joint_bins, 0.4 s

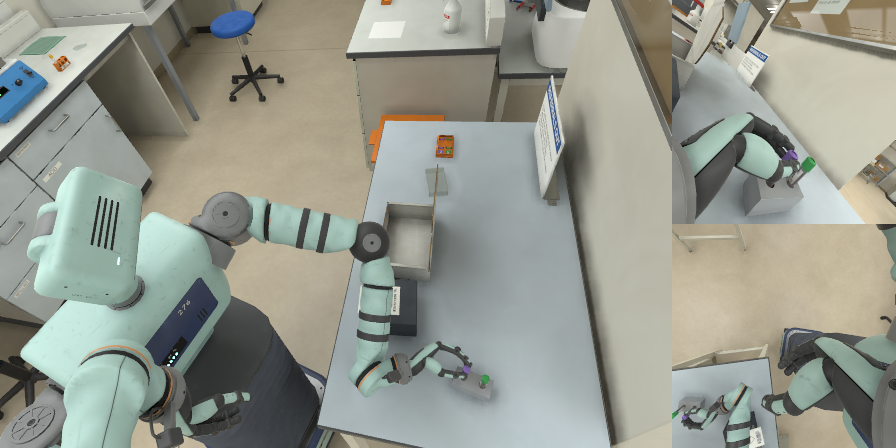R joints 104 54 -40 130 -112 129 7, 335 -63 1170, 51 59 -63, -36 -51 -78, 39, tips 12 13 104, 18 65 105, 3 65 105. L joints 76 39 -101 92 49 -134 -95, 607 223 883, 100 -1 -10, 0 -100 0, 12, tips 13 -28 104, 18 -52 106, 4 -52 105. Torso joints 224. Base. Camera 611 -78 1762, -39 49 -78, 88 46 -16

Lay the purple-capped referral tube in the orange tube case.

128 128 128 128 128 128 128 125 128 128 128 128 128 128 128 128 128 135 141 139 149 138 116 123 0 128 123 126 127 132 127 128 130 127 128 128 128 128
